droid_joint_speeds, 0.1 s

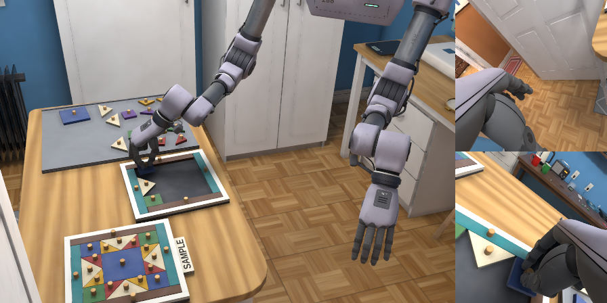R joints 3 18 85 -14 -66 60, 468 -476 51, 1 -1 -100, 58 -81 1, 5, tips 15 37 124, 21 55 126, 5 58 125, -12 41 61, -27 38 55. L joints 19 -12 81 -12 -64 2, 594 186 104, 0 0 -100, -100 0 0, 96, tips 15 12 123, 26 -105 124, 5 -106 125, -16 -106 122, -40 -102 103. Torso joints 716. Base. Camera 1466 193 894, -77 -31 -56, -38 92 1

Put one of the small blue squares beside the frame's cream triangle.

[-0.01, 0.00, 0.01, 0.00, 0.00, 0.00, 1.00, 0.000, 0.000, 0.000, 0.000, 0.000, 0.000, 0.000, 0.000, 0.000, 0.000, 0.000, 0.000, 0.000, 0.000, 0.000, -0.01, 0.00, 0.01, 0.00, 0.00, 0.00, 0.00, 0.000, 0.000, 0.000, 0.000, 0.000, 0.000, 0.000, 0.000, 0.000, 0.000, 0.000, 0.000, 0.000, 0.000, 0.000, 0.000, 0.000, 0.000, 0.00]
